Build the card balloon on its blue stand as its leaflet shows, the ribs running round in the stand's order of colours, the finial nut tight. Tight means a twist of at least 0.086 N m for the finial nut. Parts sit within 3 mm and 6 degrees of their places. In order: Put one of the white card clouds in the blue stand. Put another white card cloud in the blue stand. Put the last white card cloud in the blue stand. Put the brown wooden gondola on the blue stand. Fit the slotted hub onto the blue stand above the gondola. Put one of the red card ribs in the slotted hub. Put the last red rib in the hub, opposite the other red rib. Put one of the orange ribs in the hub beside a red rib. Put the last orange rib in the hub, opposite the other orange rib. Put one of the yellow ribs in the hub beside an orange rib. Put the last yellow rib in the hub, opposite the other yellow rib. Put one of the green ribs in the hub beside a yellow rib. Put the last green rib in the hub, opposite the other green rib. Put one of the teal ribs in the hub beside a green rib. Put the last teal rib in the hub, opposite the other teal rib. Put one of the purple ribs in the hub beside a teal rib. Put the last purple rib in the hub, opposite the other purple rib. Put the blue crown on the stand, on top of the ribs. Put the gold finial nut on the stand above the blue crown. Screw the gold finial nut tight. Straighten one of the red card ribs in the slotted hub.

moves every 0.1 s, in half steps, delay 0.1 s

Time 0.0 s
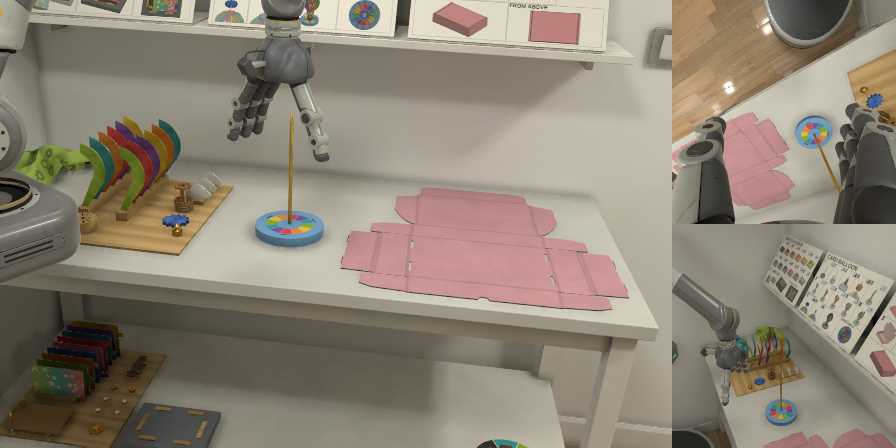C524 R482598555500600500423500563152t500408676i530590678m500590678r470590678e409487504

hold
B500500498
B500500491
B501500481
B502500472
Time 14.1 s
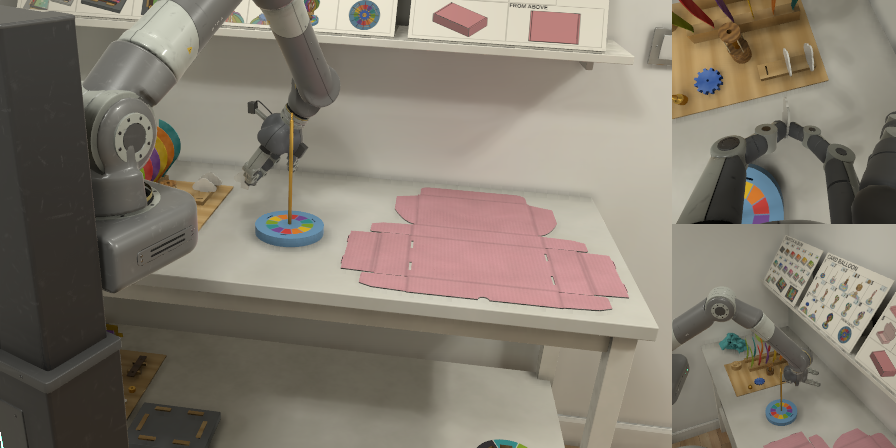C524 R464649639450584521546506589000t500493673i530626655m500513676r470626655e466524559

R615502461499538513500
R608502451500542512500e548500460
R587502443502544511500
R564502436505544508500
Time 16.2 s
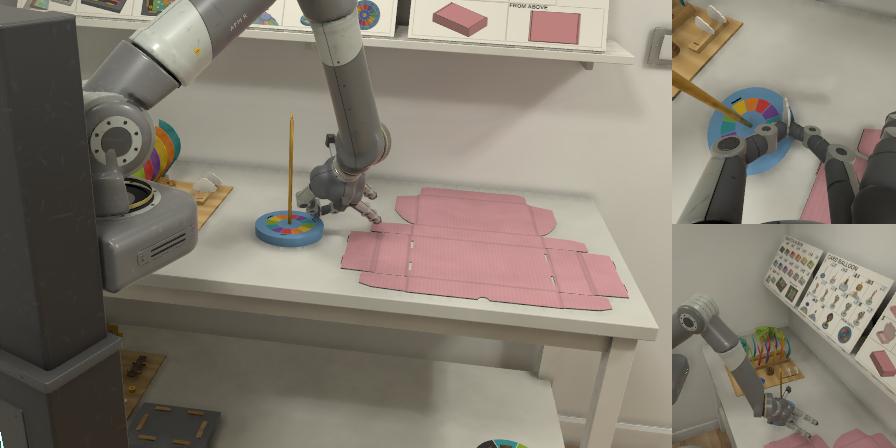C524 R499655610472574561594510532000t500493673i530626655m500513676r470626655e486517533

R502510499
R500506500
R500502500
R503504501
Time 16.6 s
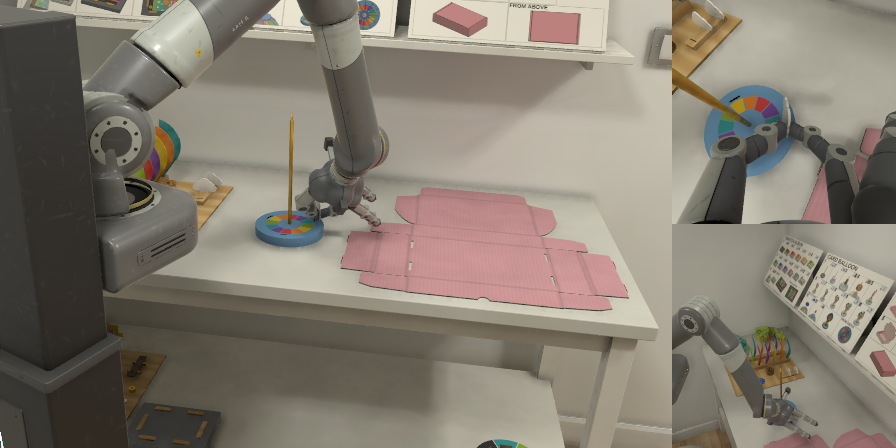C524 R499657610472574561594509532000t500493673i530626655m500513676r470626655e487518534

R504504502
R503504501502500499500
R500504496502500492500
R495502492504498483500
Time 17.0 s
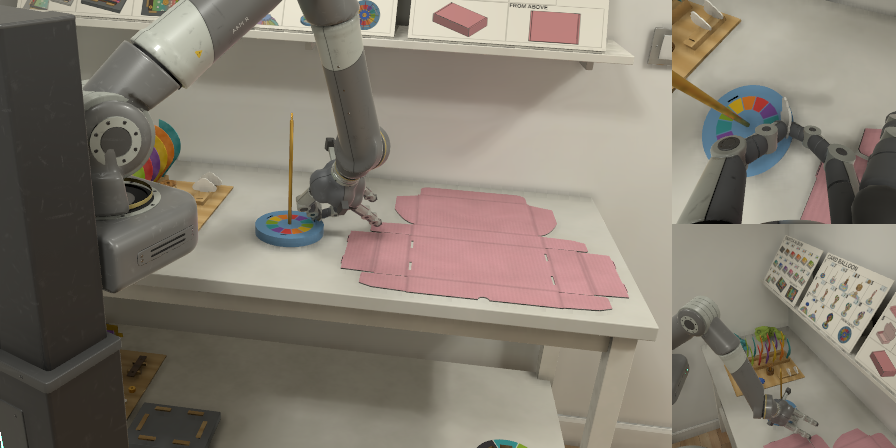C524 R500657610473574561594509532000t500493673i530626655m500513676r470626655e488518533

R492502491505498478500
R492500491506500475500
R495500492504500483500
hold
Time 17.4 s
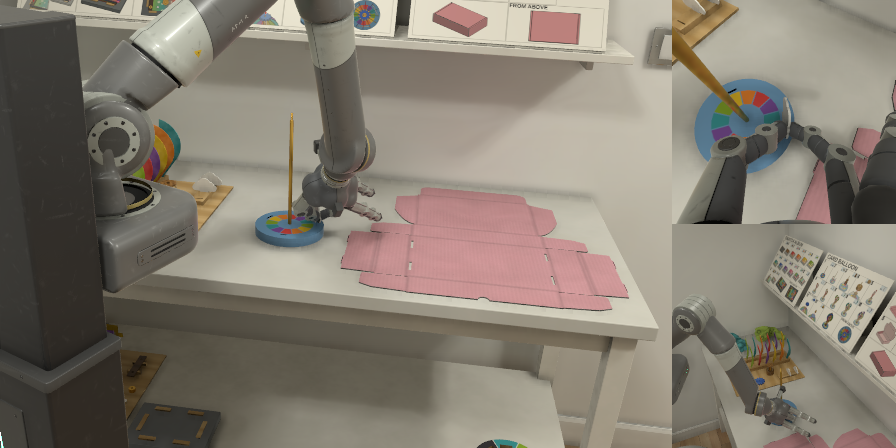C524 R499657608483575564594493532000t500493673i530626655m500513676r470626655e487516530

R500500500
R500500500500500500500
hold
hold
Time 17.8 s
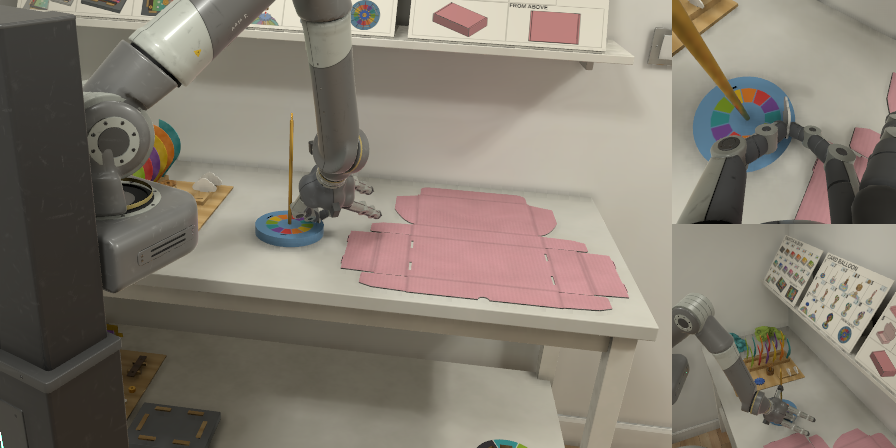C524 R498658608485575564594491532000t500493673i530626655m500513676r470626655e487515529

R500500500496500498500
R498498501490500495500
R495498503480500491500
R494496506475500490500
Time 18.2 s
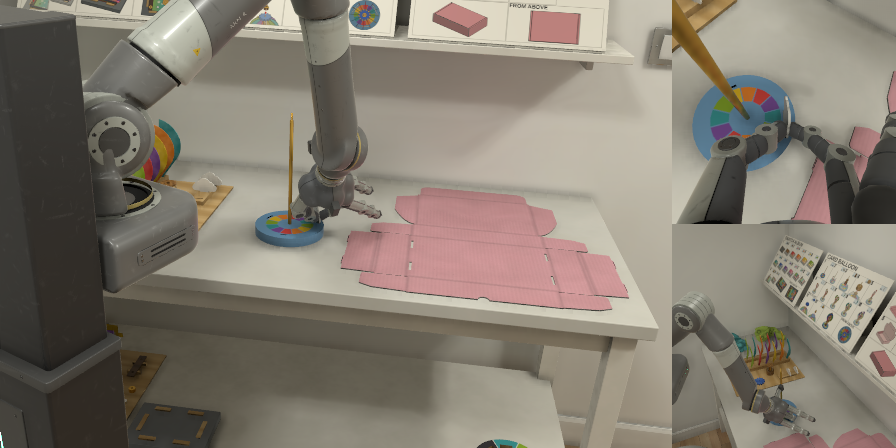C524 R498658608487578562594490533000t500493673i530626655m500513676r470626655e485514531

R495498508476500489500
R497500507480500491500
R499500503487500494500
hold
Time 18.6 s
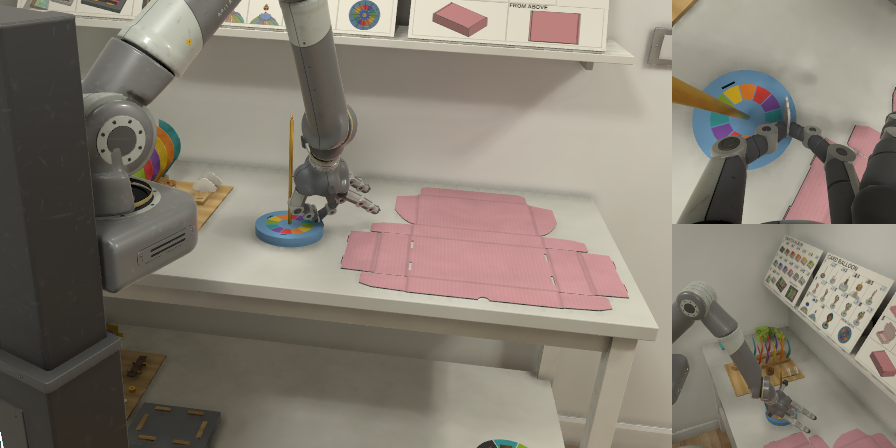C524 R497657609492587548593489534000t500493673i530626655m500513676r470626655e475510538

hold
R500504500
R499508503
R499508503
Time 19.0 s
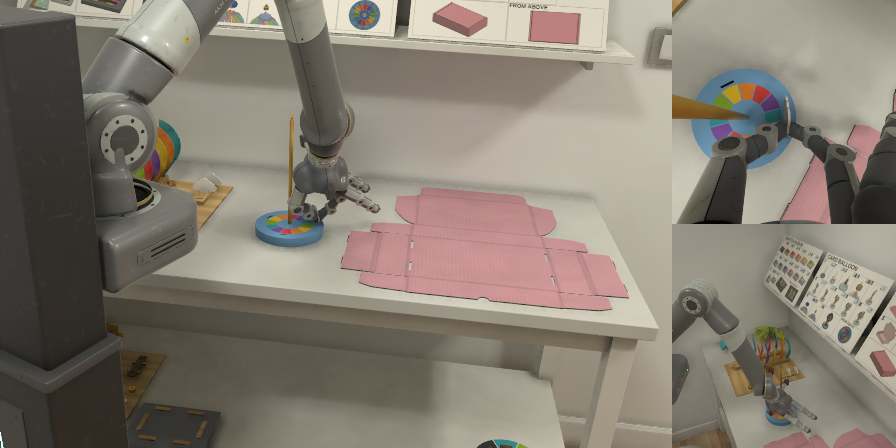C524 R497658609494588546593489535000t500493673i530626655m500513676r470626655e473510539

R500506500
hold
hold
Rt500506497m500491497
